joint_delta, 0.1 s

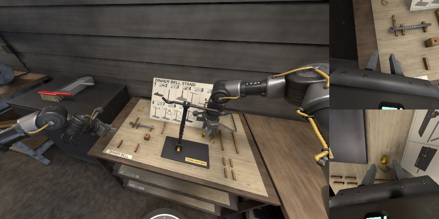R joints 104 27 -124 94 -62 10 -118, 554 -252 856, 0 0 -100, 100 7 0, 46. L joints 63 61 -67 118 -59 -27 96, 554 314 879, 55 -25 -80, -55 -83 -12, 32. Torso joints 691. Base. Head 0 41. Camera 135 -1 1395, 75 0 -66, 0 -100 0

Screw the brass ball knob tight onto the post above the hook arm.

R493501499500505493501500 L500500500501500500500500 B500500500
